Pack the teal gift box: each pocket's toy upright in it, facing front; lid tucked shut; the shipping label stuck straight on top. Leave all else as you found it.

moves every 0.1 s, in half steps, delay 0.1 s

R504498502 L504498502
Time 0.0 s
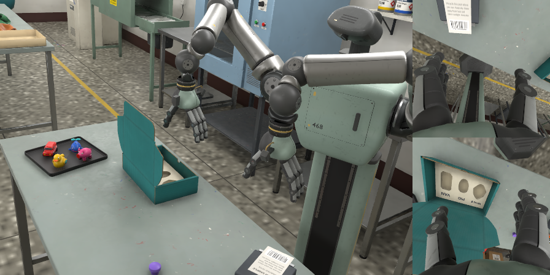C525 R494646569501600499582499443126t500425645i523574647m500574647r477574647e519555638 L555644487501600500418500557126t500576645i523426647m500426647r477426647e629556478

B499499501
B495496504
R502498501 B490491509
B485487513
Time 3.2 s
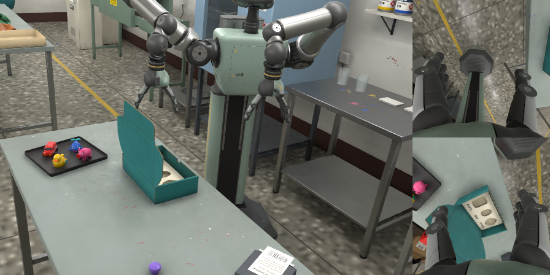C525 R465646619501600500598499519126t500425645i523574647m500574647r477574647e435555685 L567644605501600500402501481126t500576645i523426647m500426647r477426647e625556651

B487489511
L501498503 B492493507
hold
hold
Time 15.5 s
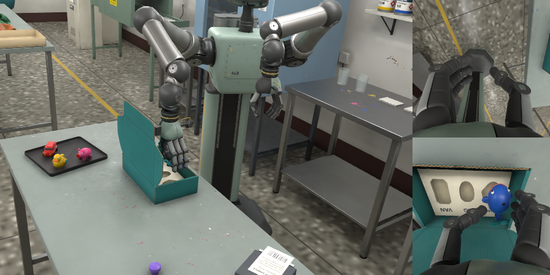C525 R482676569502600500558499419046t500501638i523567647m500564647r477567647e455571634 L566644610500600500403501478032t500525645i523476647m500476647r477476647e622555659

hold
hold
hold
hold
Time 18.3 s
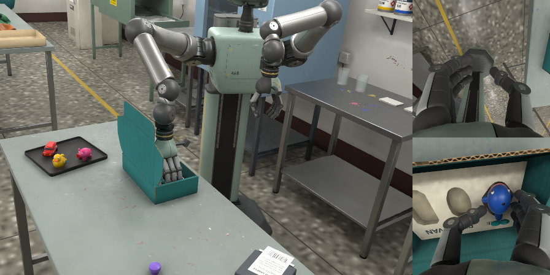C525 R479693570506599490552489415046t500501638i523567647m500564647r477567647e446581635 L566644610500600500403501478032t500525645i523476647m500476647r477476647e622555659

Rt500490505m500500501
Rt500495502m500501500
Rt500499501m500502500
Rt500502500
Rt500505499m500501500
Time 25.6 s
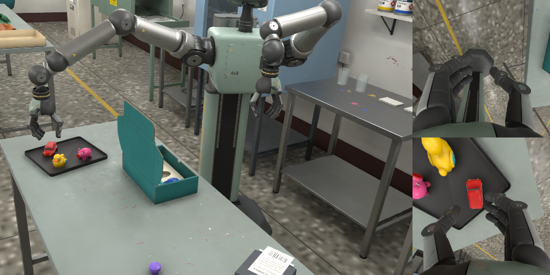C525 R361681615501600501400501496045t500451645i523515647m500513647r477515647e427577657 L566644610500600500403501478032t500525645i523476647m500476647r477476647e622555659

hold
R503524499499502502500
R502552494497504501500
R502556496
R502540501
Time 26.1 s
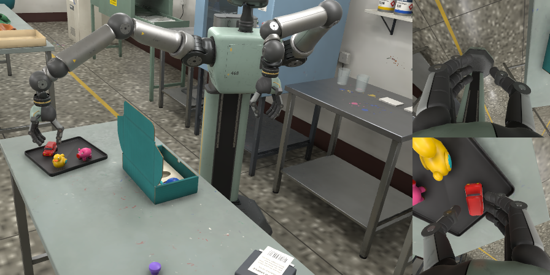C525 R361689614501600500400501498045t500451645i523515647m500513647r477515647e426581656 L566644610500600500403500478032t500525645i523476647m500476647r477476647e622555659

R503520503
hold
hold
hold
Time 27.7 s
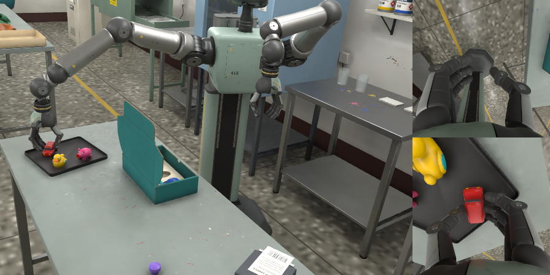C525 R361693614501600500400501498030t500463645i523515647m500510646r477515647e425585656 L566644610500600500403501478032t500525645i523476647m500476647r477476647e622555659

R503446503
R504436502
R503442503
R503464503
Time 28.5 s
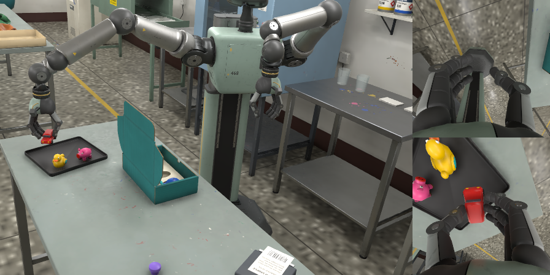C525 R361680614501600500400501498030t500463645i523515647m500510646r477515647e427577657 L566644610500600501403501478032t500525645i523476647m500476647r477476647e622555659

R511456585506572501500
R522450592506584502500
R534454584507586503500
R546458570509586504500e514450549
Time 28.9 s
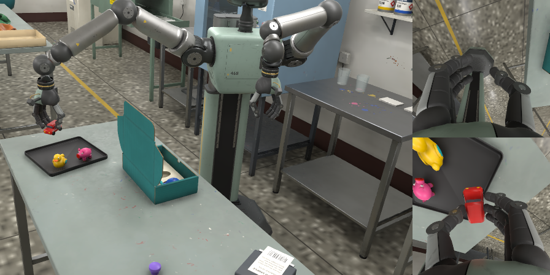C525 R364673627501600503408500539030t500463645i523515647m500510646r477515647e429566665 L566643610500600501403501478032t500525645i523476647m500476647r477476647e622555659

R556464557509586504500e514456549
R568468544507586505500
R578470536506586507500
R588472527506586507500
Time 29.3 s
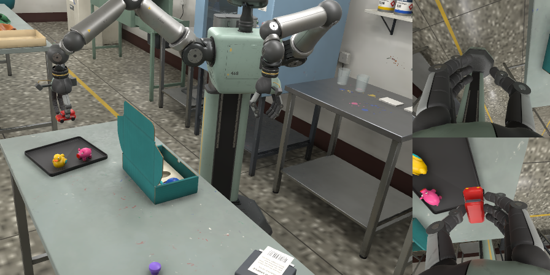C525 R375666639502600508451494587030t500463645i523515647m500510646r477515647e432555678 L566644610500600501403501478032t500525645i523476647m500476647r477476647e622555659

R593476516506584507500
R598484505505584509500e487502555
R602488496505586509500e470524561
R604490486503586508500e472526540
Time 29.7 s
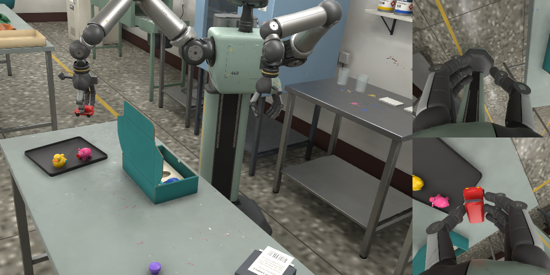C525 R396661643502599512514488598030t500463645i523515647m500510646r477515647e434550691 L566644610500600501403500478032t500525645i523476647m500476647r477476647e622555659

R605494478501584509500e480520515
R607498468500584511500
R609502460499586508500
R605506454499586508500e483526464
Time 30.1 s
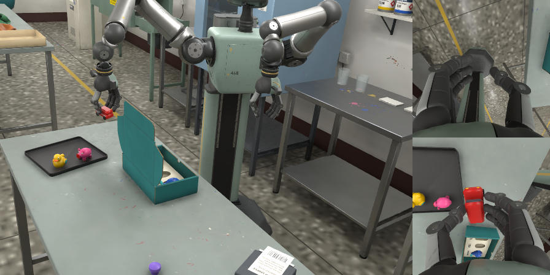C525 R418659638501599512571491570030t500463645i523515647m500510646r477515647e429555698 L566643610500600500403501478032t500525645i523476647m500476647r477476647e622555659

R601508447499586508500e488522447
R598512440497584507500e488528436
R593516435494584508500e490534426
R586520430493584506500e499534417
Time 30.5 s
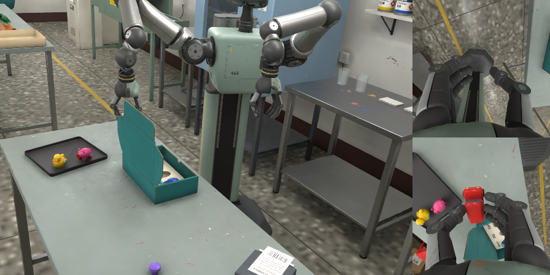C525 R440661626502600510599497514030t500463645i523515647m500510646r477515647e426560687 L566644610500600500403501478032t500525645i523476647m500476647r477476647e622555659

R581522424493584506500
R572526418493582506500
R568528414491582505500
R559530408490580502500
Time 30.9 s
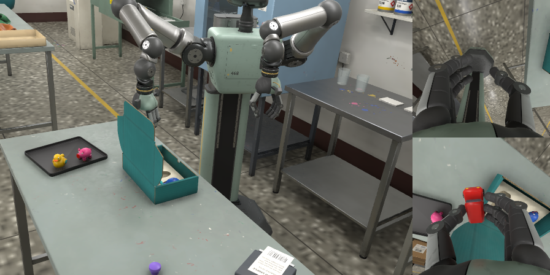C525 R458666609501600506588502453030t500463645i523515647m500510646r477515647e428566668 L566644610501600500403501478032t500525645i523476647m500476647r477476647e622555659

R549530412490574502500
R530520445493546501500
R512504483496516500500
hold
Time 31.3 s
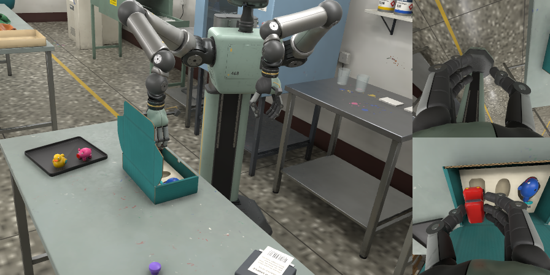C525 R468673592500600501554501416030t500463645i523515647m500510646r477515647e437568651 L566644610500600501403501478032t500525645i523476647m500476647r477476647e622555659

R498494504
R499500502
R500518504
R501538509
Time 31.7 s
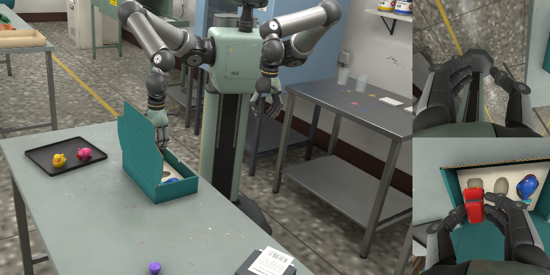C525 R468673592500600500553500415030t500463645i523515647m500510646r477515647e437568652 L566643610500600500403501478032t500525645i523476647m500476647r477476647e622555659

R501550509
R499552506
R501542503
R502530501
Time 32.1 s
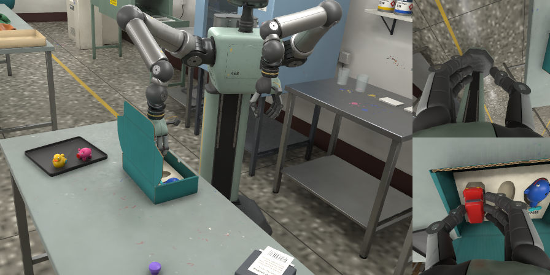C525 R468683593500600500553500415030t500463645i523515647m500510646r477515647e436573649 L566644610500600500403501478032t500525645i523476647m500476647r477476647e622555659

R502524501
R501520503
R501512503
hold
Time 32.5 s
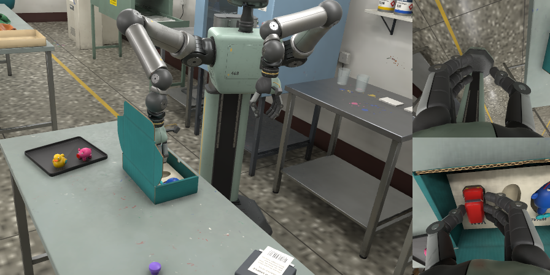C525 R468690592500600500553500415030t500463645i523515647m500510646r477515647e436575646 L566644610500600500403501478032t500525645i523476647m500476647r477476647e622555659

hold
hold
Rt500491500m500503500
Rt500490500
Rt500489500
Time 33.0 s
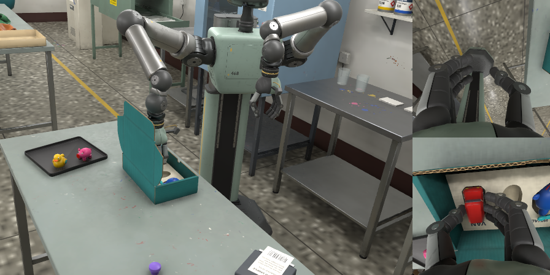C525 R468690592500600500553500415031t500462645i523515647m500510646r477515647e436576646 L566644610500600500403501478032t500525645i523476647m500476647r477476647e622555659

Rt500495500m500504500
Rt500502500
Rt500505500m500502501
hold
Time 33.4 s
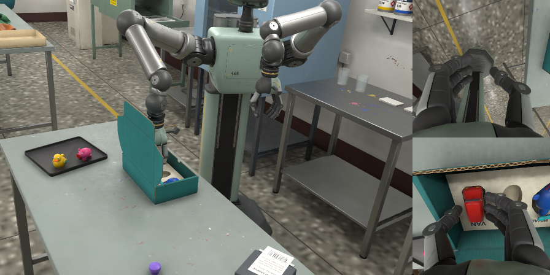C525 R468690592500600500553500415043t500454645i523515647m500514646r477515647e436576646 L566644610500600500403501478032t500525645i523476647m500476647r477476647e622555659

hold
hold
hold
R500460504t500511500i500515500m500514500r500514500
R498426510500496500500t500508500i500517500m500517500r500517500
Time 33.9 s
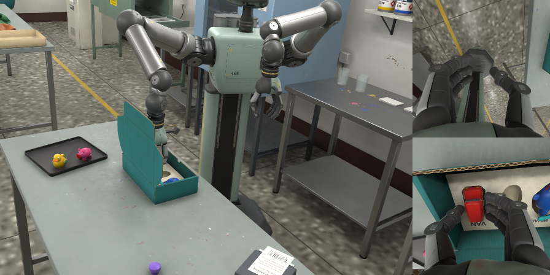C525 R468690592500600500553500415040t500458645i523515647m500515647r477515647e436576646 L566644610500600500403501478032t500525645i523476647m500476647r477476647e622555659

R484422532502474501500
R467432558505452504500
R451440573507434505500
R439446581507422505500e473472578
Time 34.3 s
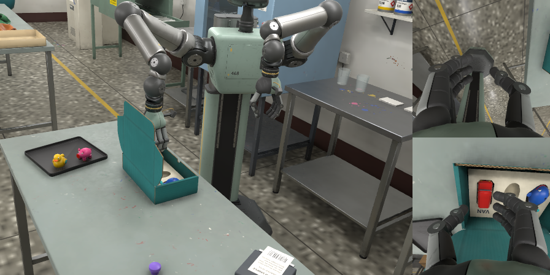C525 R464675599499600501568502427048t500465645i523531647m500531647r477531647e432569657 L566644610500600501403500478032t500525645i523476647m500476647r477476647e622555659

R435450576509416504500
R431452569511414505500
R431458555511414505500
R429462544512412503500
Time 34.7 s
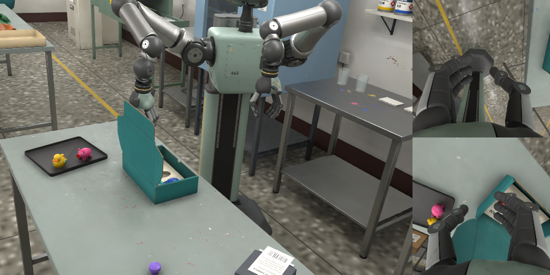C525 R450665615494600504598506481049t500466645i523532647m500532647r477532647e427563675 L566643610500600501403501478032t500525645i523476647m500476647r477476647e622555659

R429468535513412501500
R431474525511414500500e520466528
R428480515512414498500
R430484507512412498500
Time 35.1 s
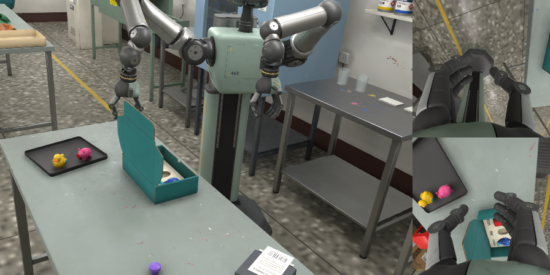C525 R434658622491599506589506545049t500466645i523532647m500532647r477532647e429556686 L566644610500600501403500478032t500525645i523476647m500476647r477476647e622555659

R432492497510412498500
R434500491509414495500
R437510484509414493500
R440518478509412493500
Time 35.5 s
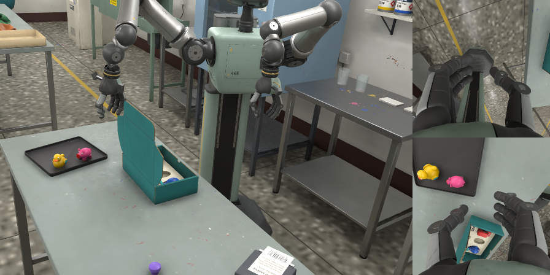C525 R419657621490599507542498591049t500466645i523532647m500532647r477532647e432553686 L566644610500600500403500478032t500525645i523476647m500476647r477476647e622555659

R446528473506412492500
R451536468504412491500
R457548468503412493500
R466558468501412492500
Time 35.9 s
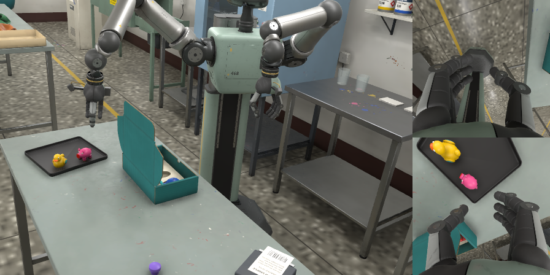C525 R406663615493600505477493597049t500466645i523532647m500532647r477532647e433555677 L566644610500600500403501478032t500525645i523476647m500476647r477476647e622555659

R477572468500412489500
R487574470499420491500
R494548484498450495500
hold
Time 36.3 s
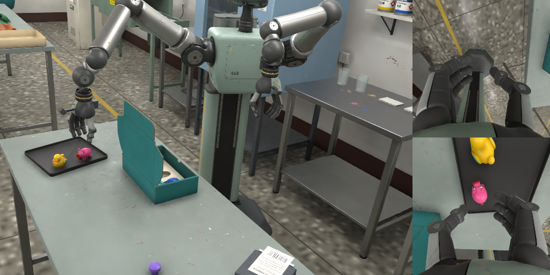C525 R400679608498600503423496563049t500466645i523532647m500532647r477532647e431563665 L566644610500600500403501478032t500525645i523476647m500476647r477476647e622555659

R503496503
hold
hold
hold
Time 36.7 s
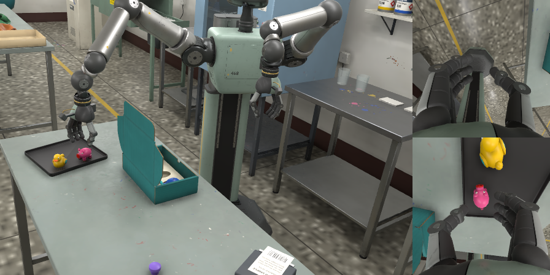C525 R400681607498600501418498558049t500466645i523532647m500532647r477532647e431564665 L566643610500600500403500478032t500525645i523476647m500476647r477476647e622555659

R502518501500498500500
R503536503500496500500
R503544503
R501542503
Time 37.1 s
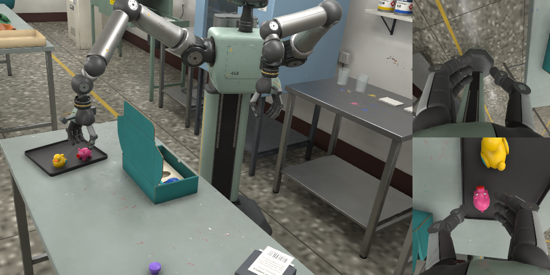C525 R400685607498600502418498557049t500466645i523532647m500532647r477532647e430566663 L566644610500600501403501478032t500525645i523476647m500476647r477476647e622555659

R501534503
R503524503
R501510503
hold
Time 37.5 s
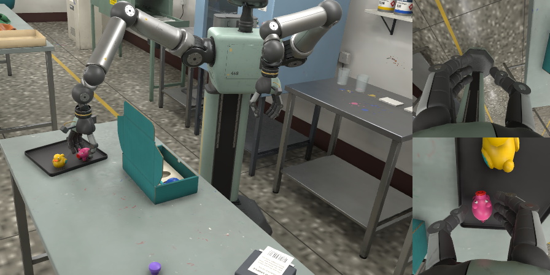C525 R400693607498600502417498556049t500466645i523532647m500532647r477532647e428571661 L566644610500600500403501478032t500525645i523476647m500476647r477476647e622555659

hold
hold
Rt500508500m500497501
hold
Rt500508500m500497501
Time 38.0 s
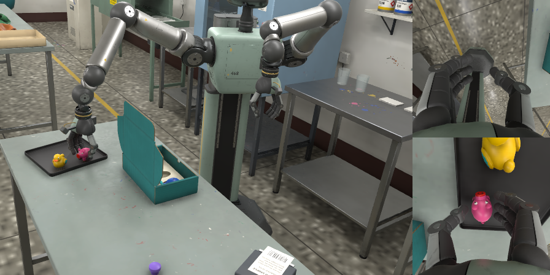C525 R400693607498600501417498556048t500467645i523532647m500532647r477532647e428571661 L566644610500600500403501478032t500525645i523476647m500476647r477476647e622555659

Rt500507500m500495500
Rm500495500
Rt500504500m500495500
Rt500506499m500494500
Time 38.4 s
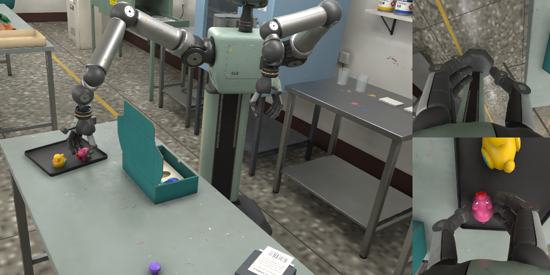C525 R400693607498600501417498556036t500474646i523532647m500528648r477532647e428571661 L566644610500600500403501478032t500525645i523476647m500476647r477476647e622555659

Rt500508498m500495499
Rt500510497
Rt500511497
Rt500510496
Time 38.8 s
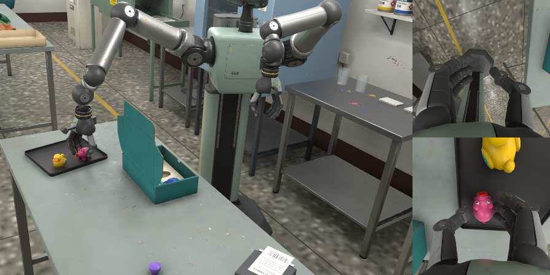C525 R400693607498600501417498556035t500477645i523532647m500530648r477532647e428571661 L566644610500600500403501478032t500525645i523476647m500476647r477476647e622555659

hold
R501494503
R504472502
R504448502
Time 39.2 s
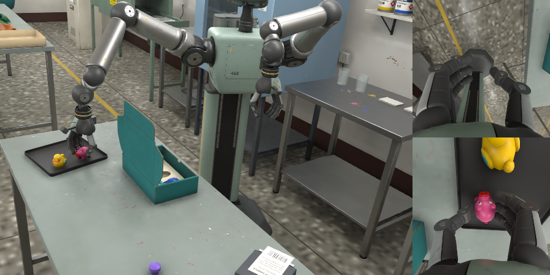C525 R400693607498600502417498556035t500480644i523532647m500532649r477532647e428571661 L566644610500600501403501478032t500525645i523476647m500476647r477476647e622555659

R501436503
R503438503
R503462503
R501486503
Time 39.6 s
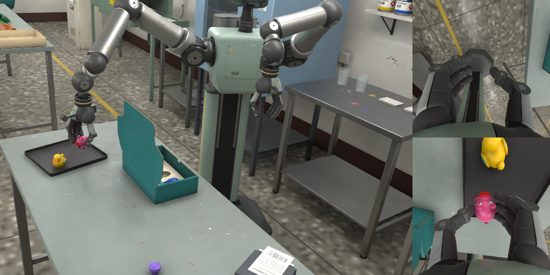C525 R400680607498600501417498556035t500481644i523532647m500533649r477532647e431564664 L566643610500600500403500478032t500525645i523476647m500476647r477476647e622555659

R499498502
hold
R501494509500504500500
R497480547500536500500
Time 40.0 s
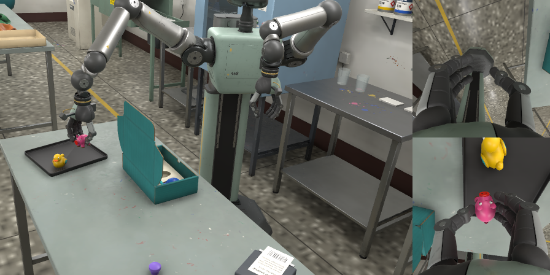C525 R400680607498600502418498557035t500481644i523532647m500533649r477532647e431563665 L565644610500600501403501478032t500525645i523476647m500476647r477476647e622555659

R494466585499570502500
R504462591499584502500
R519462578502586501500
R536464559502586501500
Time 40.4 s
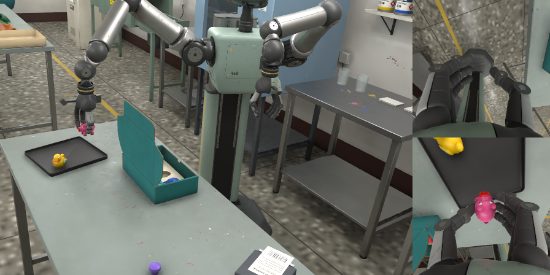C525 R400674623499600502456497590035t500481644i523532647m500533649r477532647e429559679 L566643611500600500403501478032t500525645i523476647m500476647r477476647e622555659

R552466542501586503500
R565468526501588503500e501490538
R572470514501586503500e501494524
R582472501501588503500e496504514
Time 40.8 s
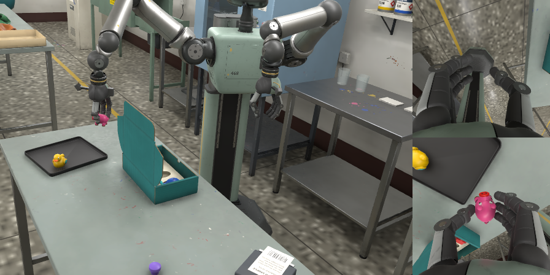C525 R412667630499600504520496598035t500481644i523532647m500533649r477532647e428556692 L566644610500600501403501478032t500525645i523476647m500476647r477476647e622555659

R588476488499588502500e491512501
R591482476499586502500e487518484
R594488464499586502500e486522466
R598494455497588501500e489526450
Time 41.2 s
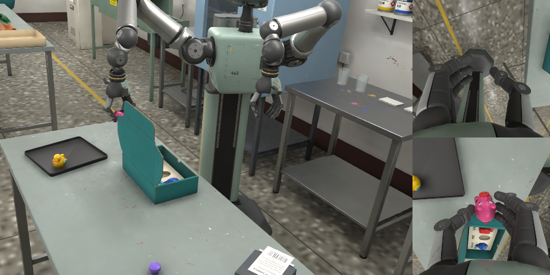C525 R431662627500600504576497565035t500481644i523532647m500533649r477532647e427557693 L566643610500600500403501478032t500525645i523476647m500476647r477476647e622555659

R599496447497588501500
R594500438497586501500
R591506430497586501500
R584514425496584500500
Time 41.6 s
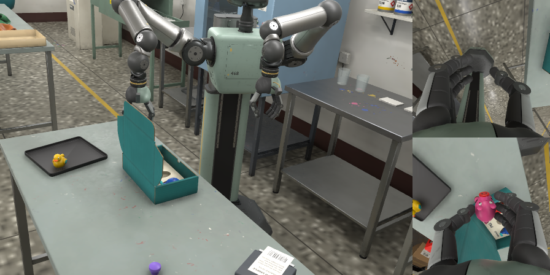C525 R452662614501600503600499505035t500481644i523532647m500533649r477532647e426563680 L566644610500600500403501478032t500525645i523476647m500476647r477476647e622555659

R580520419494584499500
R572524413494584499500
R565528410494580498500
R557534407494578498500
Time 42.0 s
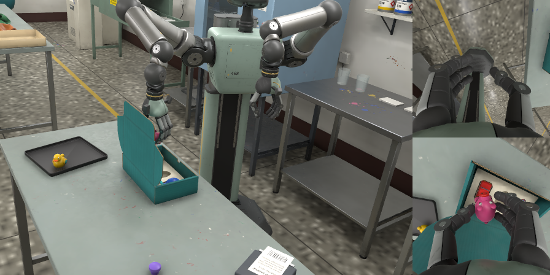C525 R468667595501600500583499445034t500481644i523532647m500533649r477532647e434565659 L566644610500600500403501478032t500525645i523476647m500476647r477476647e622555659

R548538409494572498500
R528524445496544498500
R510506482496516500500
hold
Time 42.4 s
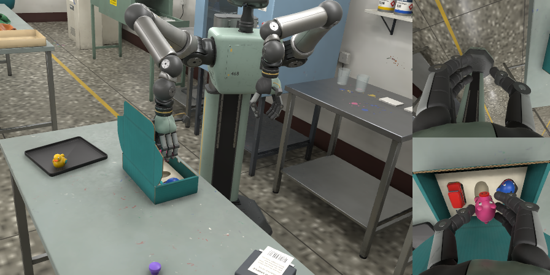C525 R476674580502600499553498415034t500481644i523532647m500533649r477532647e444569643 L566644610500600501403501478032t500525645i523476647m500476647r477476647e622555659

hold
hold
hold
R500498500
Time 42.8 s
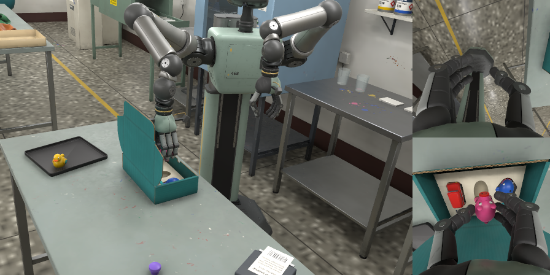C525 R476673580502600497553497415034t500481644i523532647m500533649r477532647e444569644 L566643610500600500403501478032t500525645i523476647m500476647r477476647e622555659

hold
hold
R501498503
hold
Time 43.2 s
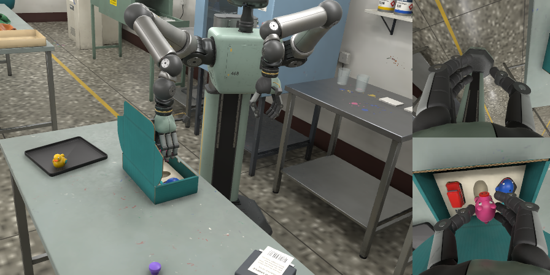C525 R476673580502600497553497415034t500481644i523532647m500533649r477532647e444569644 L566644610500600501403501478032t500525645i523476647m500476647r477476647e622555659

hold
R500510511490500493500
R498526519480500487500
R497538516485500489500
R499546506
